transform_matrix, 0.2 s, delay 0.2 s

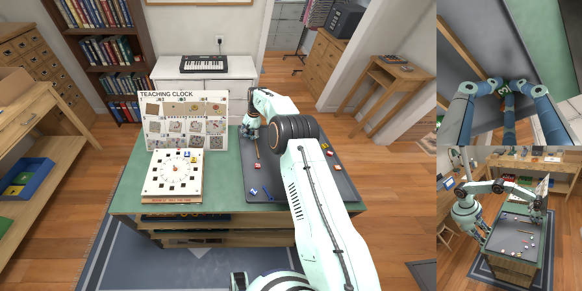R 683 42 28, 0 0 -100, 87 50 0, 18, tips 0 -21 146, 7 4 145, -18 11 146. Base. Head 0 50. Camera 47 210 702, 64 0 -77, 0 -100 0
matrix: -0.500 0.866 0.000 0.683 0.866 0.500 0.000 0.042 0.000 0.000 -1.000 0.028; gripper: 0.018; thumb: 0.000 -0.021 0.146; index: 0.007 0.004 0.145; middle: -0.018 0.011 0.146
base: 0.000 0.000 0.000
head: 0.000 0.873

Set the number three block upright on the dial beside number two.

matrix: -0.500 0.866 0.000 0.682 0.866 0.500 -0.001 0.042 0.000 0.000 -1.000 0.040; gripper: 0.003; thumb: 0.000 -0.013 0.143; index: -0.001 0.000 0.141; middle: -0.008 0.004 0.142
head: 0.002 0.873
